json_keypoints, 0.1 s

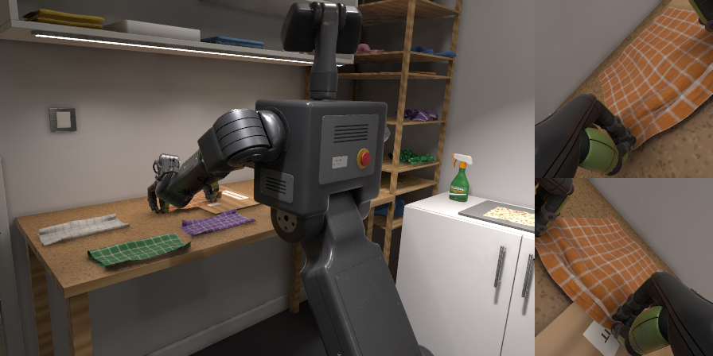R 686 -119 25, 1 1 -100, 96 26 1, 0, tips 16 34 123, 21 47 124, 4 46 124, -13 47 121, -28 49 109. L 690 73 14, 2 0 -100, -98 18 -2, 0, tips 16 -42 121, 22 -47 125, 6 -42 123, -13 -47 122, -28 -49 109. Base. Camera -583 695 453, 73 -64 -22, -66 -75 3
{"right": {"points": [685.2, -120.3, 144.8, 676.4, -121.6, 24.7, 695.7, -116.3, 24.9], "thumb": [16.0, 34.5, 123.0], "index": [20.9, 46.8, 124.5], "middle": [4.5, 46.2, 124.4], "ring": [-13.0, 47.4, 121.2], "little": [-28.0, 48.6, 109.2]}, "left": {"points": [687.9, 72.9, 133.7, 680.4, 74.7, 13.5, 700.0, 71.2, 13.9], "thumb": [16.2, -42.1, 120.8], "index": [21.8, -47.4, 124.7], "middle": [6.4, -42.5, 123.1], "ring": [-12.6, -47.2, 121.9], "little": [-27.5, -49.0, 109.2]}, "base": [0.0, 0.0, 0.000]}

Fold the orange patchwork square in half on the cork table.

{"right": {"points": [685.2, -121.2, 139.1, 675.6, -122.7, 19.0, 694.9, -117.4, 19.1], "thumb": [19.3, 65.0, 108.9], "index": [18.6, 28.4, 115.0], "middle": [5.1, 37.7, 119.9], "ring": [-12.9, 47.2, 121.1], "little": [-27.9, 48.6, 109.2]}, "left": {"points": [688.2, 73.8, 128.7, 679.9, 76.0, 8.5, 699.6, 72.4, 8.8], "thumb": [19.2, -66.1, 109.8], "index": [18.8, -29.4, 115.7], "middle": [4.6, -37.7, 120.1], "ring": [-12.6, -47.1, 121.9], "little": [-27.1, -48.7, 109.1]}}
